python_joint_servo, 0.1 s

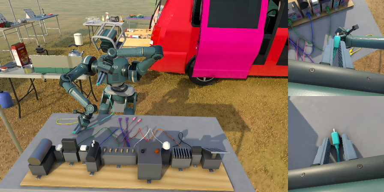R joints 91 4 -116 77 -116 89 129, 551 -83 16, 41 -50 -77, -76 -65 1, 26. L joints 151 38 -112 118 -73 63 57, 420 80 370, 59 -24 -77, -37 -93 0, 12. Torso joints 311. Base. Camera 1338 608 894, -83 -20 -52, -25 97 2
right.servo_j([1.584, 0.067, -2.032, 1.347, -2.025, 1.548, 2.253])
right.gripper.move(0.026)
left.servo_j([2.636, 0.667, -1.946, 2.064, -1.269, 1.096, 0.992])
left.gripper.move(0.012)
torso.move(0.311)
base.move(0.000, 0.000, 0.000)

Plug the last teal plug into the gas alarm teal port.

right.servo_j([1.583, 0.069, -2.036, 1.352, -2.030, 1.541, 2.252])
right.gripper.move(0.001)
left.servo_j([2.636, 0.666, -1.946, 2.063, -1.268, 1.097, 0.991])
left.gripper.move(0.000)
